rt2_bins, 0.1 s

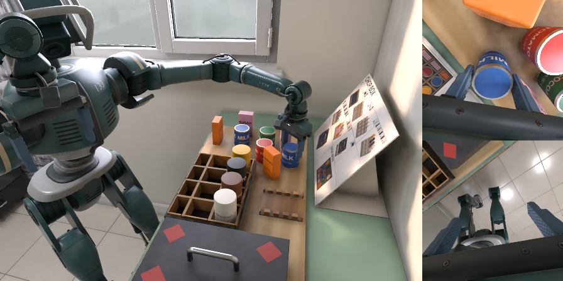R 314 -161 342, 0 0 -100, 0 -100 0, 110. L 532 446 70, 0 -1 -100, -91 41 0, 60. Base. Camera 832 -353 638, -53 66 -53, 80 60 -5

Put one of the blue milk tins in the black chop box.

0 128 128 128 128 128 128 0 128 128 128 128 128 128 146 128 128 128
